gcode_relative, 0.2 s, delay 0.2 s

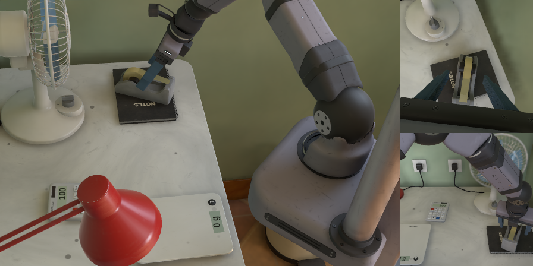R 623 -165 84, 41 15 -90, 34 -94 0, 91. Camera -145 872 1186, 35 -61 -71, -82 -57 8

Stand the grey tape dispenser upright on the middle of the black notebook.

G91 G1 X-20.3 Y5.8 Z28.8 A0.3 B0.2 C0.0 S128.0
